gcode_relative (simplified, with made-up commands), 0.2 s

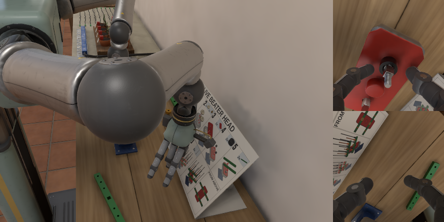R 425 -316 219, 0 0 -100, -77 -64 0, 41, tips 0 -30 145, 23 99 133, 0 29 146, -23 103 129. L 321 60 141, 1 -10 -99, 94 35 -3, 43, tips 0 33 145, 23 -102 130, 0 -27 147, -23 -101 130. Base. Camera 210 -762 746, 28 76 -59, 95 -30 8

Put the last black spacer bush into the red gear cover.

T1 G91 G1 X0.0 Y0.0 Z0.0 A0.0 B0.0 C0.0 S41.3
T2 G91 G1 X4.1 Y5.7 Z25.6 A0.0 B0.0 C0.0 S38.9
T2 M100 (thumb) 0.0 -1.2 0.2
